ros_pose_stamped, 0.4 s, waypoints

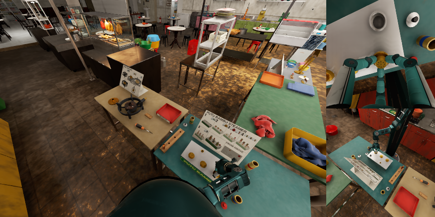R 331 -359 124, -1 1 -100, -100 -6 1, 25, tips 0 -20 151, 19 11 151, -18 11 151. Base. Camera 112 4 970, 69 4 -72, 6 -100 0
pose: {position: {x: 0.3314, y: -0.3585, z: 0.1237}, orientation: {x: -0.727, y: 0.687, z: 0.007, w: 0.000}}
gripper: {position: 0.0252}
thumb: {thumb_x: 0.0000, thumb_y: -0.0198, thumb_z: 0.1514}
index: {index_x: 0.0188, index_y: 0.0108, index_z: 0.1509}
middle: {middle_x: -0.0183, middle_y: 0.0106, middle_z: 0.1510}
base: {forward: 0.0000, left: 0.0000, turn_left: 0.000}

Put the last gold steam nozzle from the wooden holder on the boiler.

pose: {position: {x: 0.3301, y: -0.3583, z: 0.1260}, orientation: {x: -0.425, y: 0.905, z: 0.002, w: 0.003}}
gripper: {position: 0.0104}
thumb: {thumb_x: 0.0000, thumb_y: -0.0077, thumb_z: 0.1461}
index: {index_x: 0.0048, index_y: -0.0032, index_z: 0.1429}
middle: {middle_x: -0.0054, middle_y: -0.0004, middle_z: 0.1440}
base: {forward: -0.0002, left: 0.0000, turn_left: 0.000}
